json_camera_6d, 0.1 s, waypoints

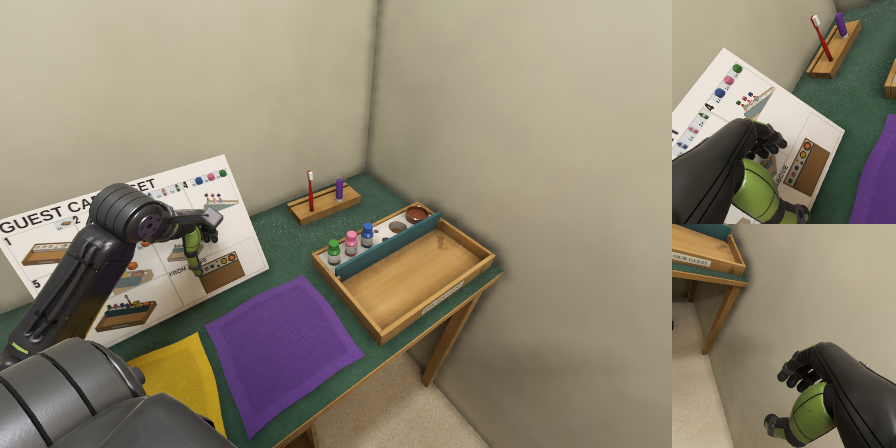R 512 280 309, 2 75 66, 28 -63 72, 42, tips 15 18 124, 21 75 125, 4 75 125, -12 76 122, -28 78 109. L -268 59 615, 0 74 67, 2 67 -74, 74, tips 15 -2 125, 21 -91 126, 5 -92 125, -12 -92 122, -27 -93 108. Base. Head 30 42. Camera 611, 0 -74 -67
{"right": {"position": [0.512, 0.280, 0.309], "rotation": [-0.959, -0.173, 0.225, 0.283, -0.634, 0.720], "gripper": 0.042, "thumb": [0.015, 0.018, 0.124], "index": [0.021, 0.075, 0.125], "middle": [0.004, 0.075, 0.125], "ring": [-0.012, 0.076, 0.122], "little": [-0.028, 0.078, 0.109]}, "left": {"position": [-0.268, 0.059, 0.615], "rotation": [1.000, -0.013, 0.017, 0.022, 0.672, -0.740], "gripper": 0.074, "thumb": [0.015, -0.002, 0.125], "index": [0.021, -0.091, 0.126], "middle": [0.005, -0.092, 0.125], "ring": [-0.012, -0.092, 0.122], "little": [-0.027, -0.093, 0.108]}, "base": [0.000, 0.000, 0.000], "head": [0.525, 0.734]}

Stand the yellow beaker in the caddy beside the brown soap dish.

{"right": {"position": [0.513, 0.281, 0.309], "rotation": [-0.959, -0.175, 0.225, 0.284, -0.637, 0.717], "gripper": 0.042, "thumb": [0.015, 0.017, 0.124], "index": [0.021, 0.075, 0.125], "middle": [0.004, 0.076, 0.125], "ring": [-0.012, 0.076, 0.122], "little": [-0.028, 0.077, 0.109]}, "left": {"position": [-0.268, 0.059, 0.615], "rotation": [1.000, -0.010, 0.013, 0.016, 0.672, -0.740], "gripper": 0.074, "thumb": [0.015, -0.002, 0.124], "index": [0.021, -0.092, 0.126], "middle": [0.004, -0.091, 0.125], "ring": [-0.012, -0.092, 0.122], "little": [-0.028, -0.093, 0.108]}, "base": [-0.011, 0.006, 0.175], "head": [0.524, 0.734]}
